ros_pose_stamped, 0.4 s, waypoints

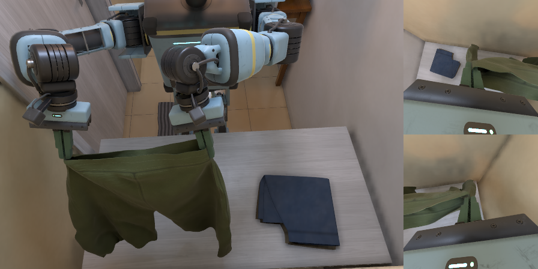R 554 -315 600, 53 -20 -83, 1 -97 24, 3. L 564 14 586, 54 20 -82, 1 -97 -24, 2. Base. Camera 814 7 1153, -46 -1 -89, 4 100 -3
right_pose: {position: {x: 0.5545, y: -0.3146, z: 0.5999}, orientation: {x: 0.955, y: 0.038, z: 0.272, w: 0.115}}
right_gripper: {position: 0.0028}
left_pose: {position: {x: 0.5644, y: 0.0137, z: 0.5865}, orientation: {x: -0.953, y: 0.030, z: -0.279, w: 0.115}}
left_gripper: {position: 0.0020}
base: {forward: 0.0000, left: 0.0000, turn_left: 0.000}

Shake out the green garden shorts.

right_pose: {position: {x: 0.5195, y: -0.3158, z: 0.5675}, orientation: {x: 0.954, y: 0.038, z: 0.274, w: 0.116}}
right_gripper: {position: 0.0043}
left_pose: {position: {x: 0.5288, y: 0.0141, z: 0.5558}, orientation: {x: -0.953, y: 0.030, z: -0.279, w: 0.115}}
left_gripper: {position: 0.0000}
base: {forward: 0.0000, left: -0.0001, turn_left: 0.000}
